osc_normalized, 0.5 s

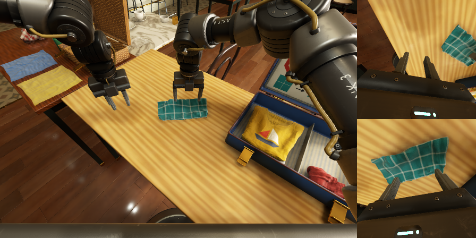R 604 -38 88, -1 0 -100, 2 -100 0, 91. L 507 209 153, 0 -5 -100, 36 -93 5, 40. Base. Head 0 52. Camera 125 0 555, 61 0 -79, 0 -100 0

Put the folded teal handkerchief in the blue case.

[0.032, 0.083, -0.179, -0.004, -0.005, 0.047, -0.71, 0.000, 0.000, 0.000, 0.000, 0.000, 0.000, 0.28, 0.000, 0.000, 0.000, 0.000, 0.000]
